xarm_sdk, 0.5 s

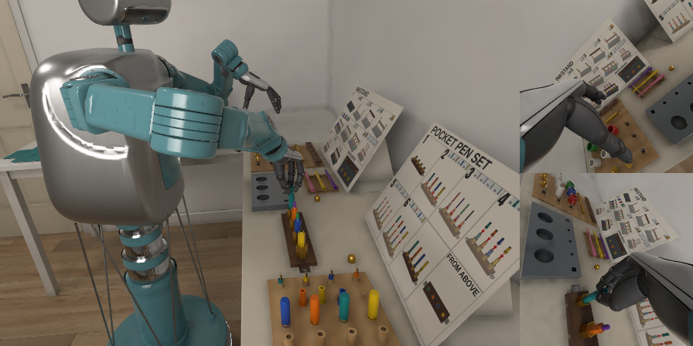R 467 -114 96, 7 1 -100, 70 72 5, 3, tips 15 37 123, 24 54 125, 6 55 125. L 409 238 225, 0 0 -100, -100 0 0, 96, tips 15 12 123, 21 -106 124, 4 -106 125. Base. Camera 388 -909 492, 0 92 -40, 100 -3 -7
right.set_servo_cartesian([467.4, -114.3, 96.2, 176.9, 2.2, 135.6])
right.set_gripper_position(24)
right.move_thumb(14.6, 36.9, 123.4)
right.move_index(23.5, 53.8, 125.4)
right.move_middle(5.7, 55.5, 124.7)
left.set_servo_cartesian([408.6, 238.1, 225.1, -179.9, 0.1, -90.0])
left.set_gripper_position(850)
left.move_thumb(15.2, 12.0, 123.1)
left.move_index(21.2, -105.7, 124.2)
left.move_middle(4.1, -106.2, 125.3)
base.move(0.0, 0.0, 0.0)

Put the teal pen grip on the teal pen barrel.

right.set_servo_cartesian([469.5, -113.7, 95.9, 176.5, 2.7, 76.6])
right.set_gripper_position(0)
right.move_thumb(14.5, 46.0, 121.4)
right.move_index(22.7, 49.6, 124.3)
right.move_middle(5.7, 50.5, 122.7)
left.set_servo_cartesian([408.7, 238.1, 225.0, -180.0, 0.1, -90.0])
base.move(-0.1, -0.1, 0.0)
